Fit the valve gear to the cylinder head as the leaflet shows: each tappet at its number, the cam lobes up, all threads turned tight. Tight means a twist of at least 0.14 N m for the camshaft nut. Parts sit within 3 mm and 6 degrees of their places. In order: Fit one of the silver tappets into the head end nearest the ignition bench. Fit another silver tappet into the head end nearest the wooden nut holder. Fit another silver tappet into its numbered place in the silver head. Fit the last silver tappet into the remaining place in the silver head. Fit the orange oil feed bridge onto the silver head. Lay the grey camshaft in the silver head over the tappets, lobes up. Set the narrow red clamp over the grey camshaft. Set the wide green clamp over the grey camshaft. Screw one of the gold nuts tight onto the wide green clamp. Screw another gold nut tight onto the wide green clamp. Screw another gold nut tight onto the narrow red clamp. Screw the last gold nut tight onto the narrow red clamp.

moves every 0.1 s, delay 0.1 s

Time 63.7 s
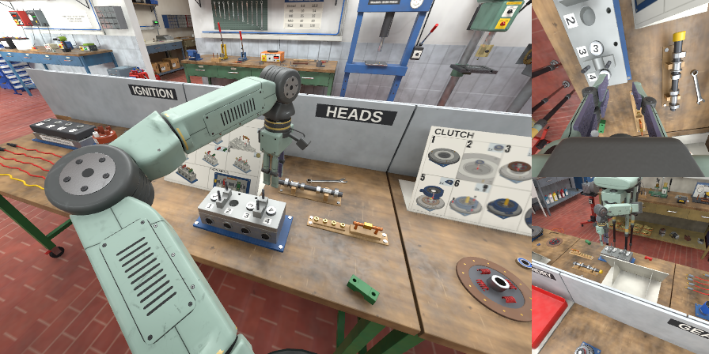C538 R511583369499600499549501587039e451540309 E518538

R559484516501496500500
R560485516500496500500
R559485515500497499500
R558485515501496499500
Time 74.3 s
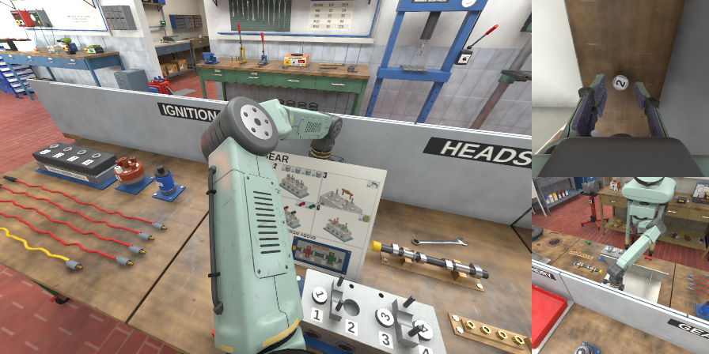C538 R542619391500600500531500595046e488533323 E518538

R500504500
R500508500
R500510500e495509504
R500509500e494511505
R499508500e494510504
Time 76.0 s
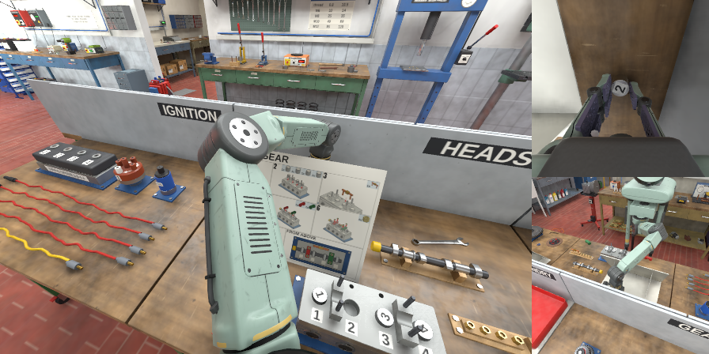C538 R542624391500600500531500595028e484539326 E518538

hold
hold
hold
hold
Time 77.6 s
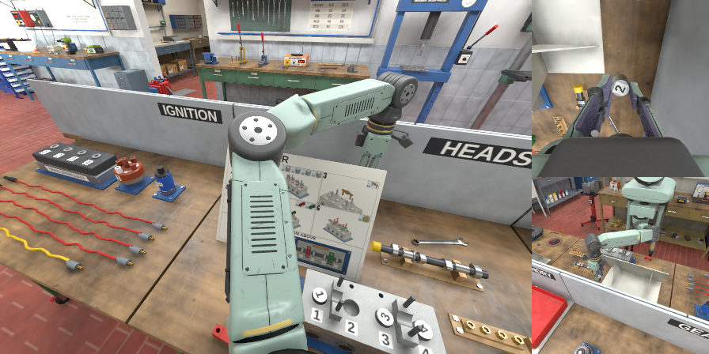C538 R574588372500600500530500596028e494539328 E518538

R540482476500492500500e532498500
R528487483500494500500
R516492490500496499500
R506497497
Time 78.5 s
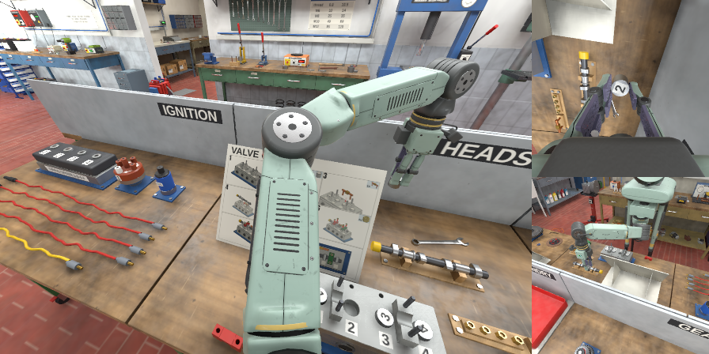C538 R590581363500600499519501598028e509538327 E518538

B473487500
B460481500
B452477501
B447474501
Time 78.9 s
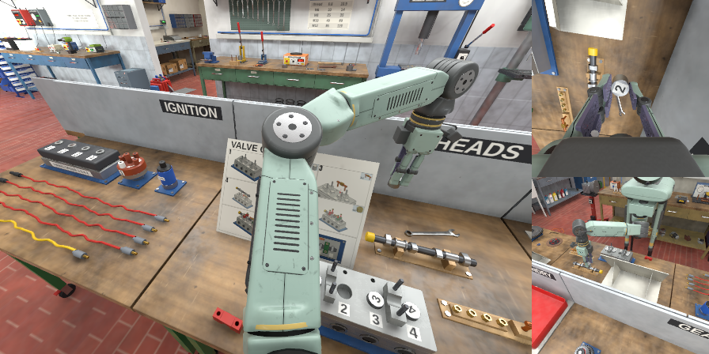C538 R590581363500600499519501598028e509538327 E518538

B448474501
B452476501
B460481500
B471487500
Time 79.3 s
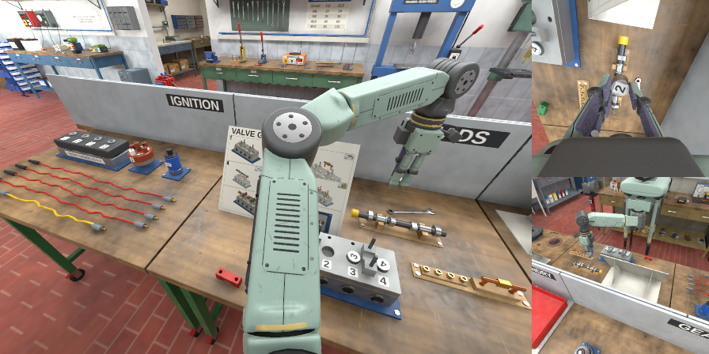C538 R590581363500600500519500598028e508538328 E518538

B486493500
hold
hold
hold
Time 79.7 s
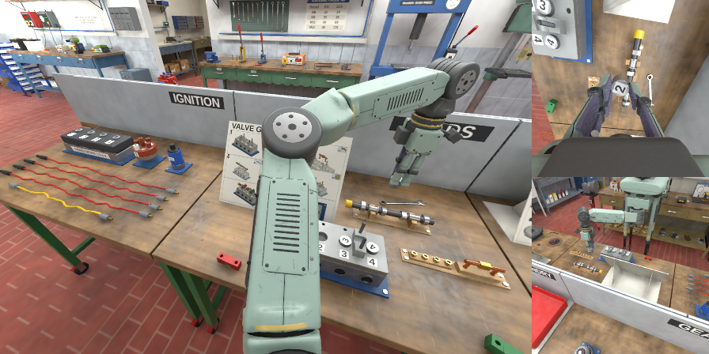C538 R589581363500600500519500598028e508538327 E518538

hold
hold
hold
hold
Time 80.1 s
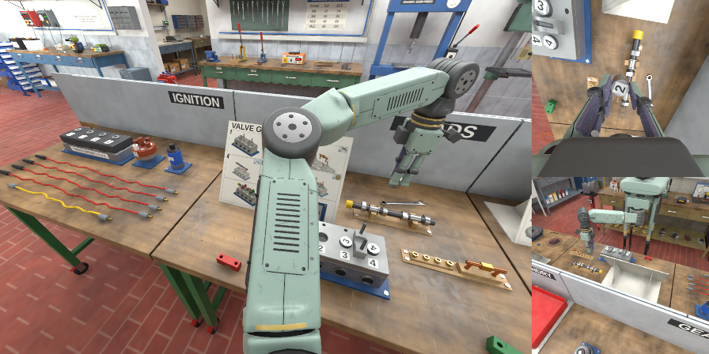C538 R590581363500600500519500598028e508538327 E518538

hold
R489501494500499500500
R476503487
R459504479500498500500e452504500
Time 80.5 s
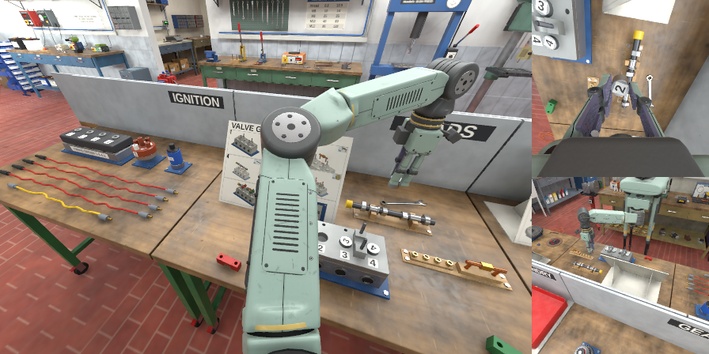C538 R588581362500600500518500598028e506537327 E518538

R448505472499497500500e441509498
R442506470499496500500e436507491
R441506469499496501500
R441506468499496501500
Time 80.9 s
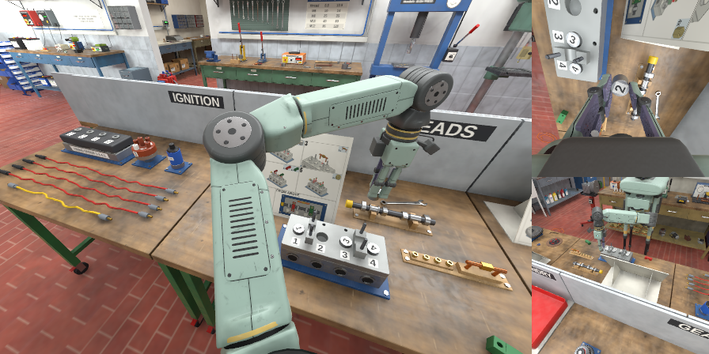C538 R565583350501600501514499599028e476539323 E518538

R442508469499496501500
R446516471498497500500
R454524475498498500500
R470528485499498501500
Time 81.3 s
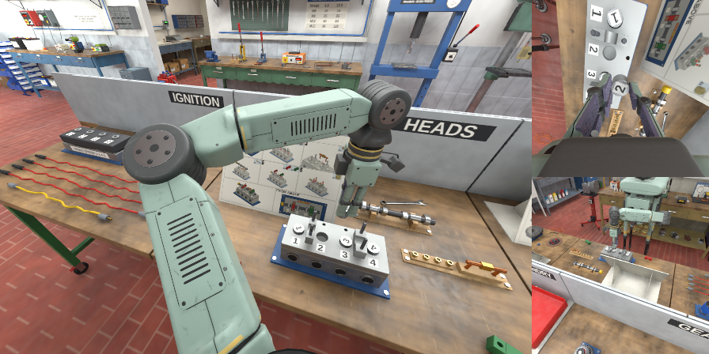C538 R545587338501600501509499600028e458541315 E518538

R488527494
R498519499
R500510500
R500503500
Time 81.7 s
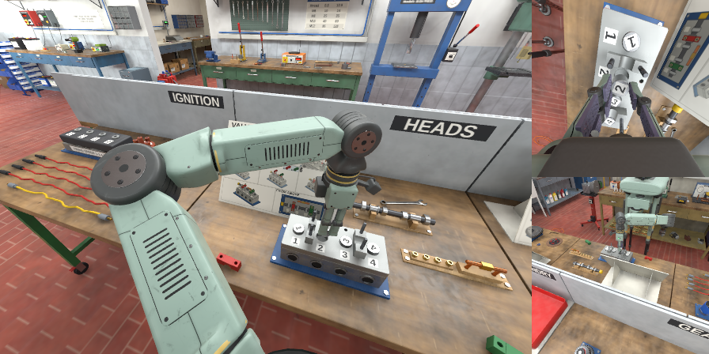C538 R537598334500600500507500600028e450546312 E518538

R500501500
hold
hold
hold
R499506501
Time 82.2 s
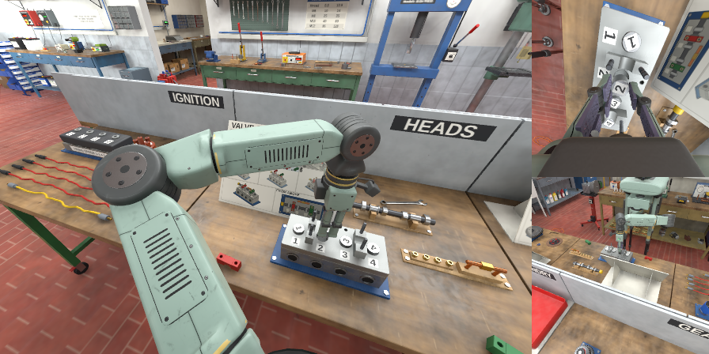C538 R537599334500600500507500600028e450547312 E518538

R498512502
R499515502
R500515501
R500513500
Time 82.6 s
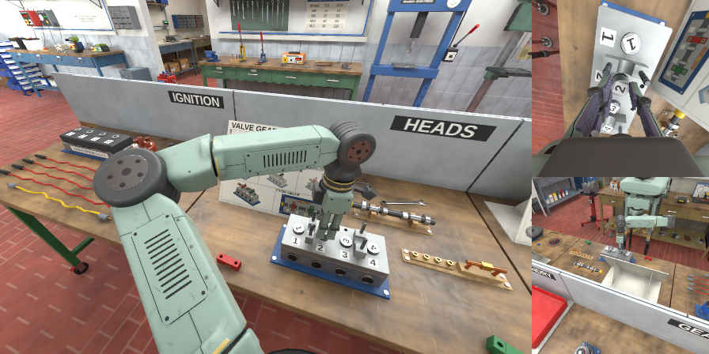C538 R537604335500600500507500600028e450549312 E518538

R500511500
R500506500
hold
hold
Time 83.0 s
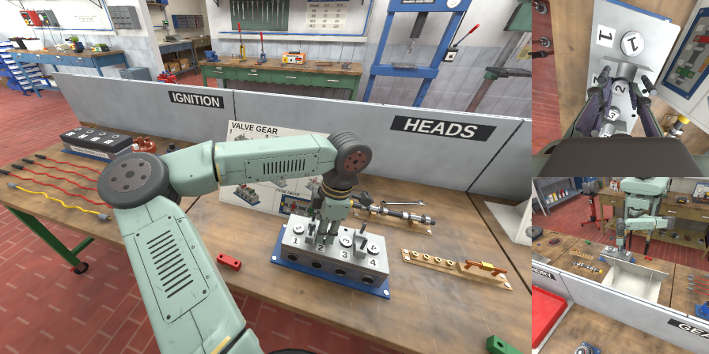C538 R537607335500600500507500600028e449550313 E518538

E491502
E468507
E436514
E412519
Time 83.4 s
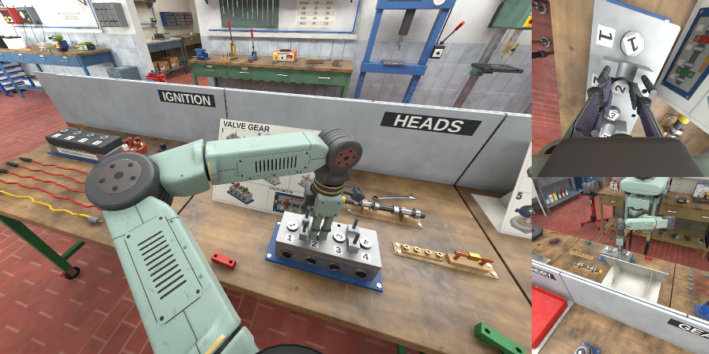C539 R525607339500600500497500600028e441550307 E512539

E404521
E418517
E448511
hold
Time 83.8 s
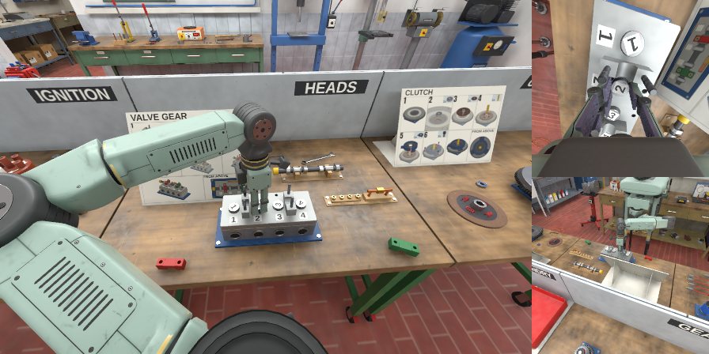C543 R488605342500600500465500594028e419548285 E493543

hold
hold
hold
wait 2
R500501500500500500511
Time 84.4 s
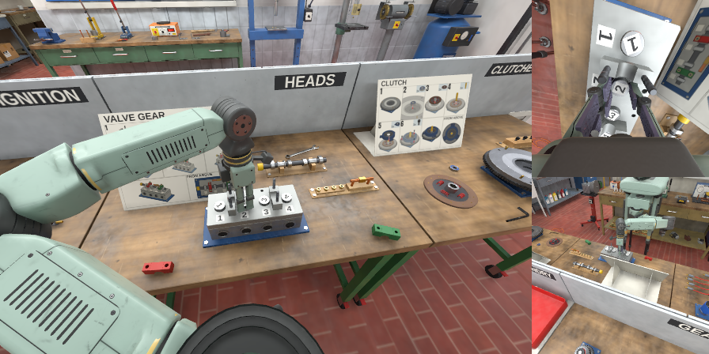C544 R482605342500600500460500592028e416548281 E490544

hold
hold
hold
R500496500
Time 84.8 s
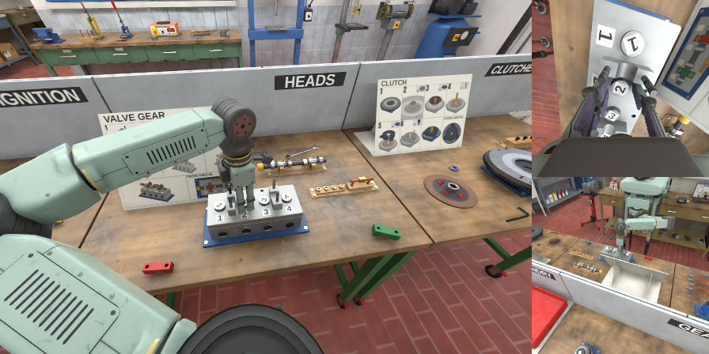C544 R482605342500600500460500592039e416548281 E490544

R500485500
R505471502
R517458507500501500500
R532456513500502500500
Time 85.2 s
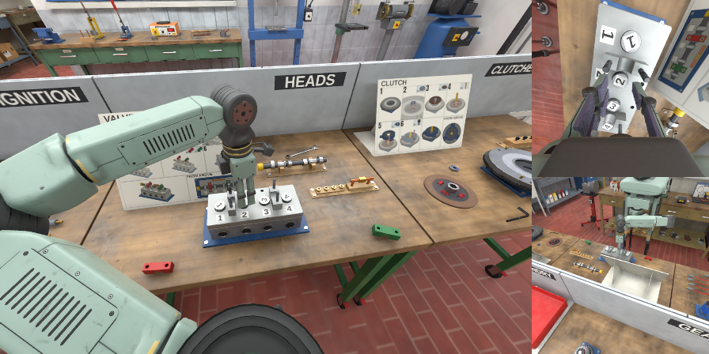C544 R484597342500600500460500592039e417546281 E490544

R547469519500503500500
R558485522500504500500
R562497523500505500500e540503555
R564503523500505500500e543511556
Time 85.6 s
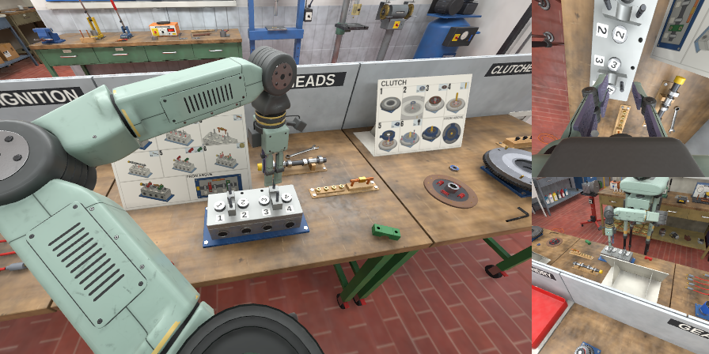C544 R508586352500600500465500594039e433538302 E490544

R562509522500505499500
R562512521500504499500
R562513521501504500500
R564514521501505500500
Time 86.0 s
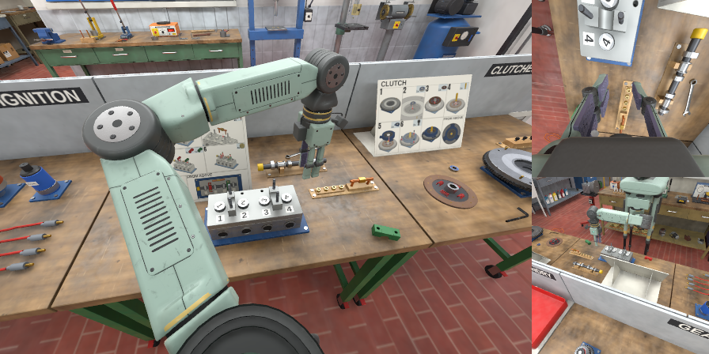C544 R534590361500600499471501596039e454540321 E490544

R562515521501505499500
R561515521501504499500
R562515521501504499500
R563515521501505499500
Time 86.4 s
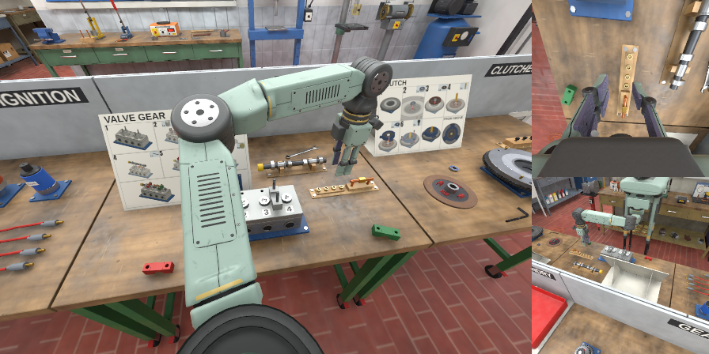C544 R557595368500600499477501597039e472543329 E490544

R561516521501505500500
R554516518501504500500
R535521512
R516522507502501499500
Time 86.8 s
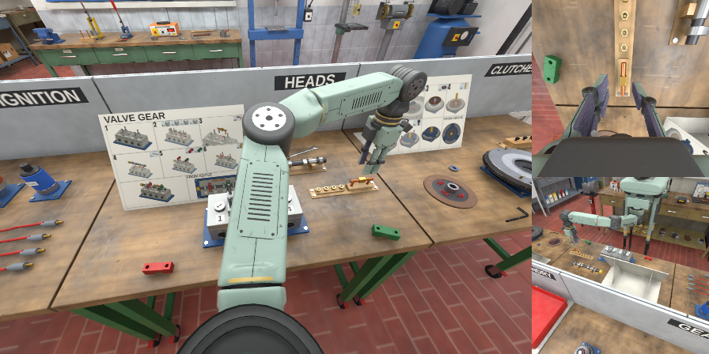C544 R580602376499600498483502599039e499549334 E490544

R504517504
R500508502
hold
hold
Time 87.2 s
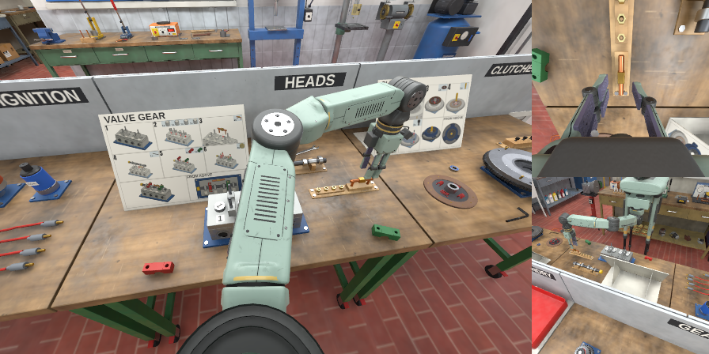C544 R582607377500600500484500599039e503552335 E490544

R500501500
hold
hold
hold
R499511500500500500495
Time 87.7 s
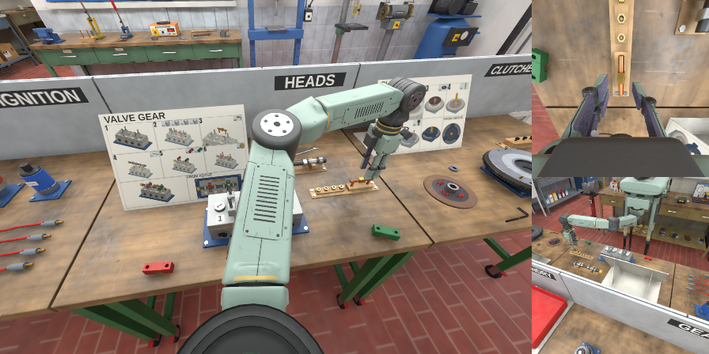C544 R583608377500600500483500599039e503552335 E490544

R498521500
R498522501
R499517501
R500511500
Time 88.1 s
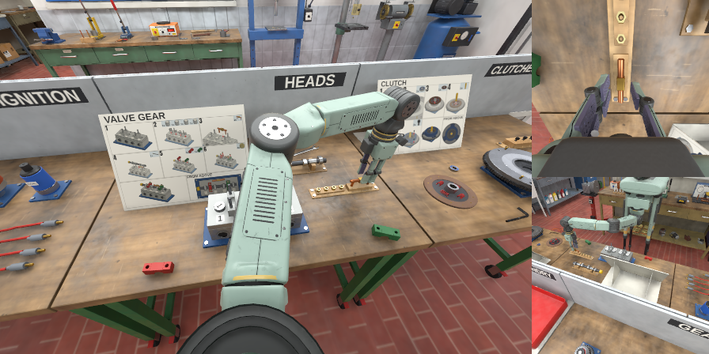C544 R582614377500600500483500599034e502555336 E490544

R500506499
R500502500
hold
hold
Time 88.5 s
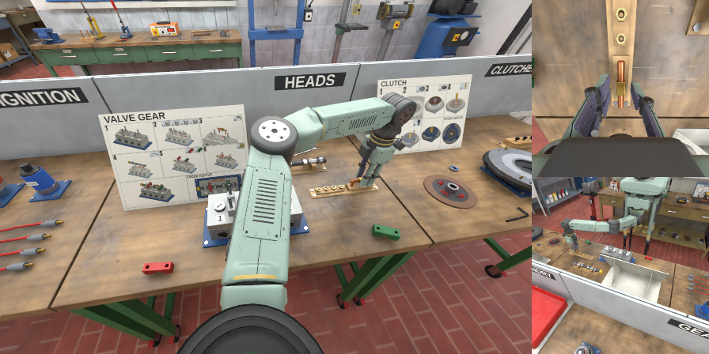C544 R582617377500600500483500599034e501557336 E490544

hold
R500500500500501500466
hold
hold
hold
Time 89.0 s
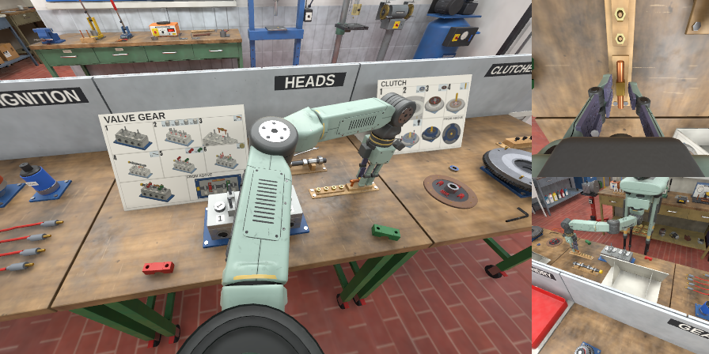C544 R582617377500600500484500599022e501557336 E490544

hold
hold
hold
hold
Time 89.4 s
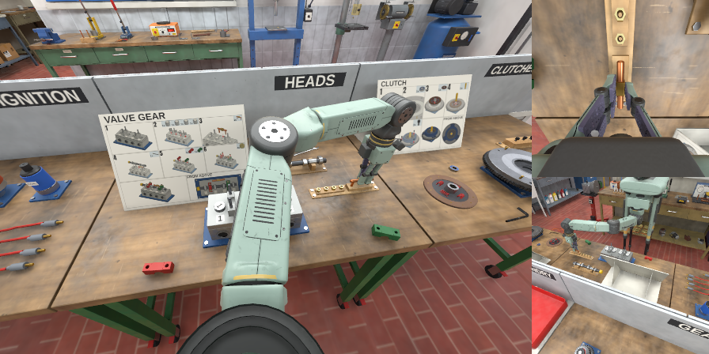C544 R582617377500600500484500599013e501557336 E490544

hold
hold
R500494500
R500483500
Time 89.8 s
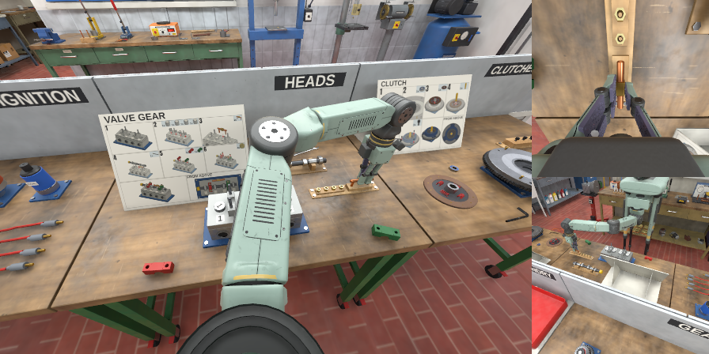C544 R582617377500600500484500599013e501557336 E490544

R492472499
R477467497
R460469495
R447478494
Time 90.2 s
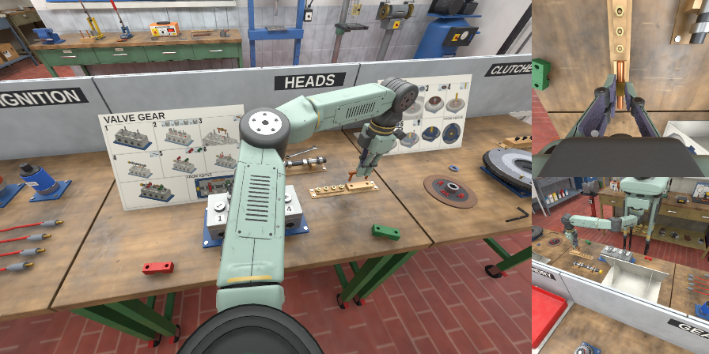C544 R573605376500600500484500599013e493550335 E490544

R440486493
R439489493
R440489492
R440489492
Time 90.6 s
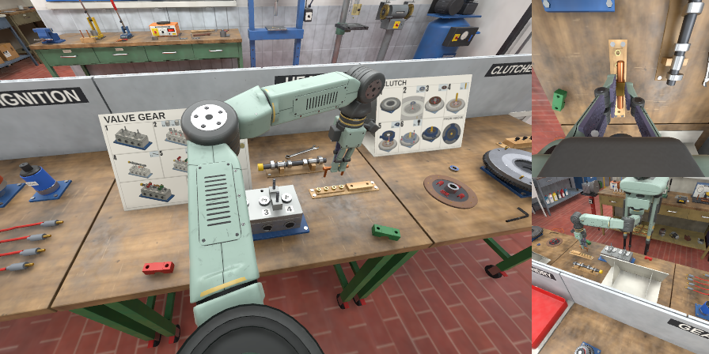C544 R548599373501600501484500599013e469545329 E490544

R439489493
R439489493
R438489491
R438489489
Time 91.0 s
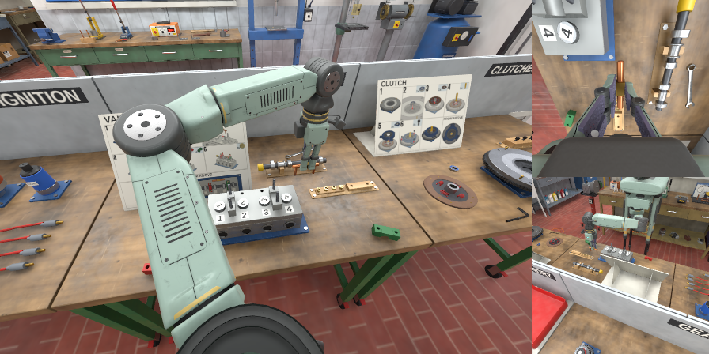C544 R526595370500600500484500599013e453544322 E490544

R441489484
R444490478
R447491472
R451493469
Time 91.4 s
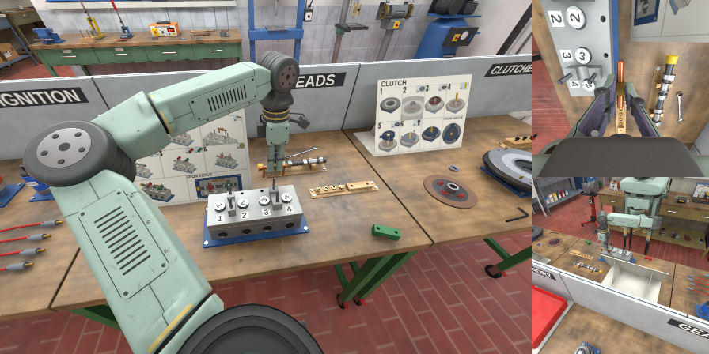C544 R501590362500600501484500599013e435543307 E490544

R463501474
R479511484
R493515495
R499512499
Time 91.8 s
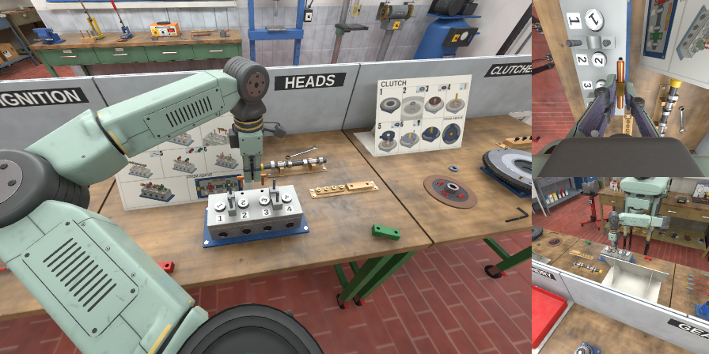C544 R489592353500600500484500599013e423545293 E490544

R500506500
hold
hold
R500500500
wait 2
R499505501500499500500
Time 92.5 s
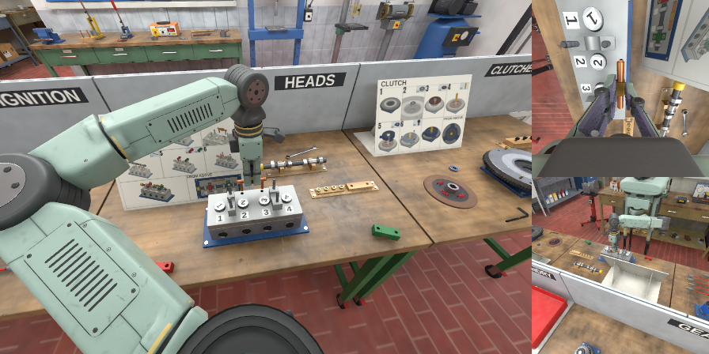C544 R489594353500600500484500599013e423546293 E490544

R498510501500498500500
R498514501
R499515500
R500514500
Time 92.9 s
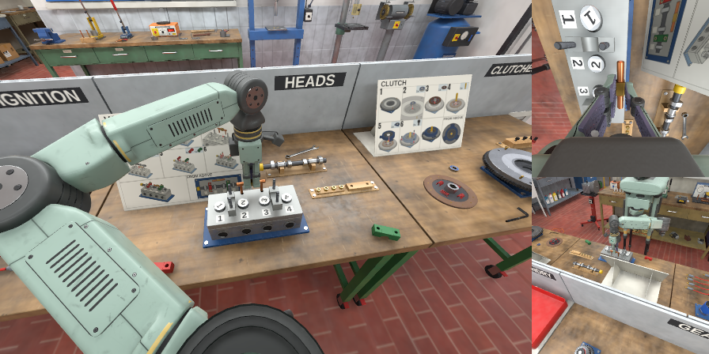C544 R488598354500600500483500598013e422549293 E490544

R499512500
R499506500
hold
hold
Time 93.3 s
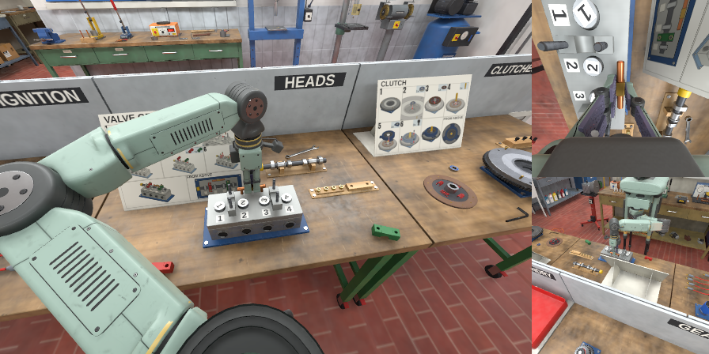C544 R488602354500600500483500598013e421550293 E490544

R499501500500500500515
hold
R500501500
hold
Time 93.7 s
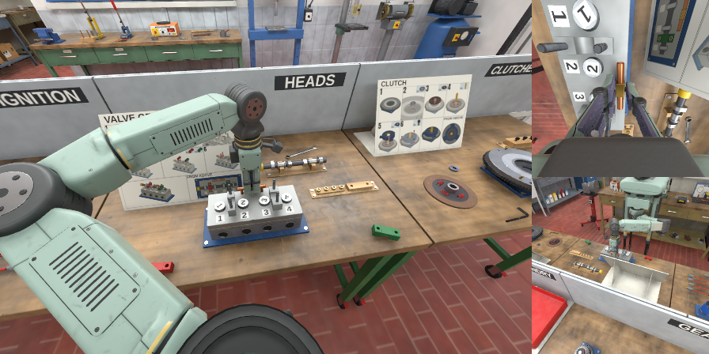C544 R488602354501600500483500598020e421550293 E490544

hold
hold
R500494500
R501483501
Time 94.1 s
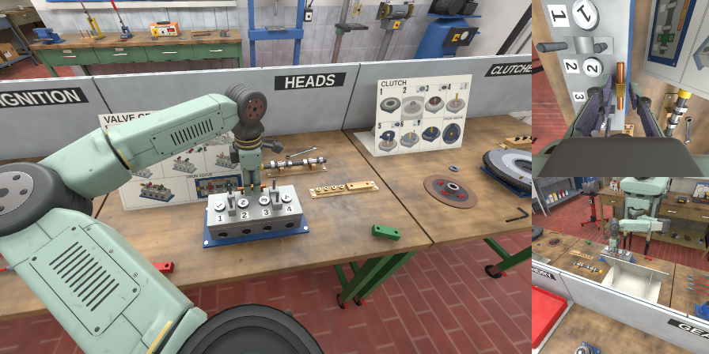C544 R488602354500600500483500598028e421550293 E490544

R506476512
R516476530
R526485543
R535497547
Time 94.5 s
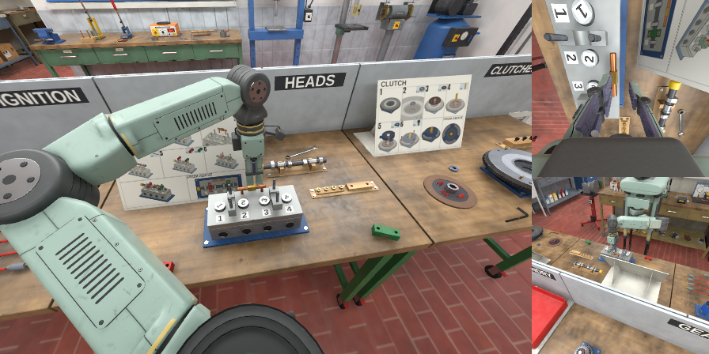C544 R492593362501600500483500598028e430545302 E490544

R539507547
R542512546
R543514545501501500500
R543513544
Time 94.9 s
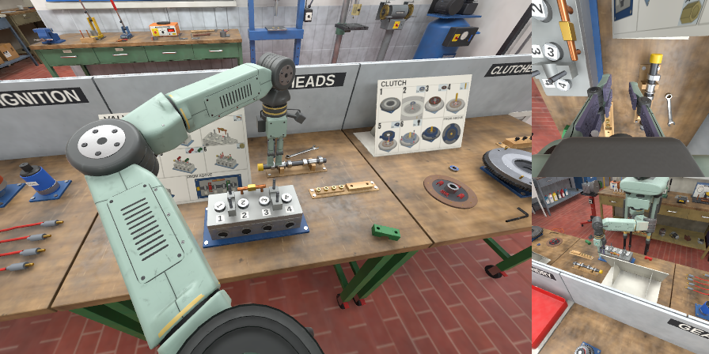C544 R506595379500600499483501598028e443546316 E490544

R542514543
R540515541
R530517532
R517520518501501500500
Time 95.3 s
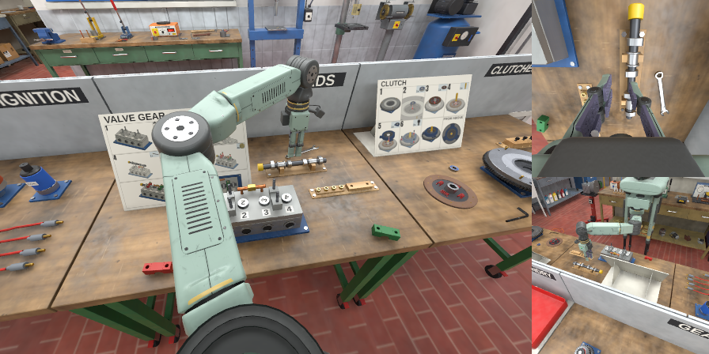C544 R525602399500600499484501599028e469552331 E490544

R505519507
R500512502501500500500
R500505500
R500502500
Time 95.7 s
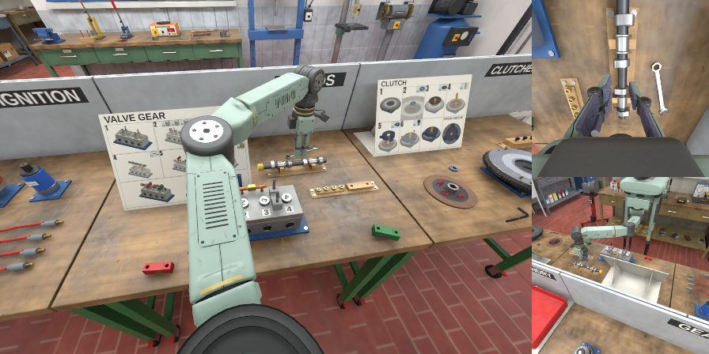C544 R528607402500600499484501599028e471555332 E490544

hold
R500501500
hold
hold
hold
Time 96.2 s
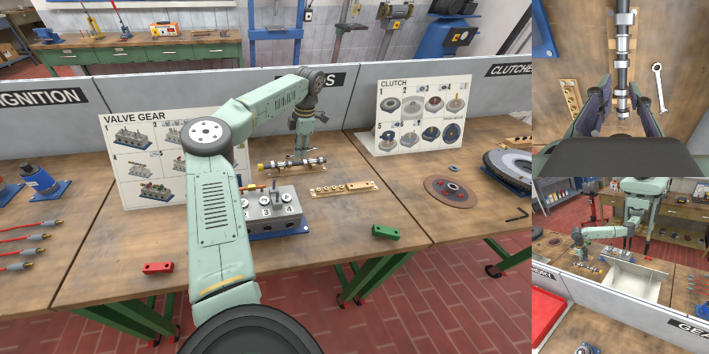C544 R528608402500600499484501599028e471555332 E490544

R500509501500500500520
R499518502
R499522502
R500519501
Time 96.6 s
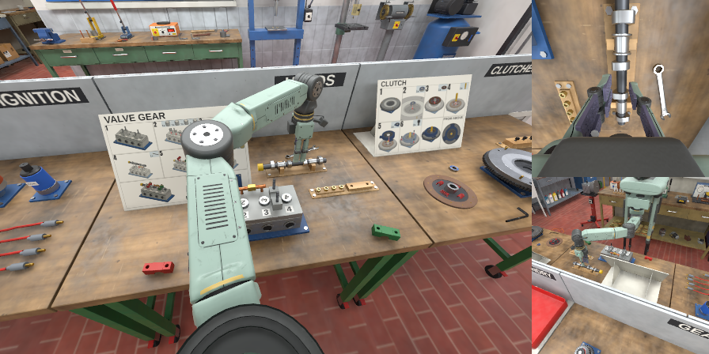C544 R528613402500600499484501599028e470557333 E490544

R500517501
R499515501
R499511500
R500506500
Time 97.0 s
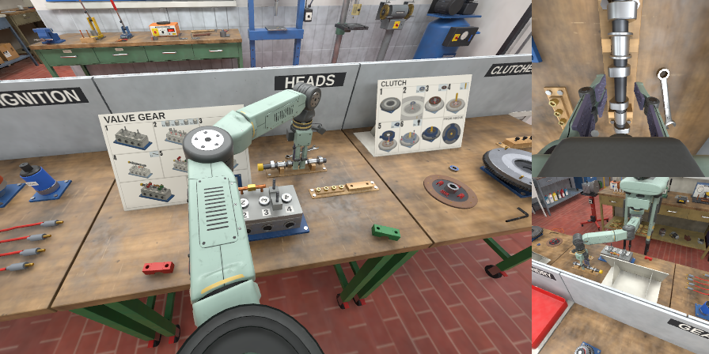C544 R528620402500600499484501599048e470560333 E490544

hold
R501501500
hold
hold
hold
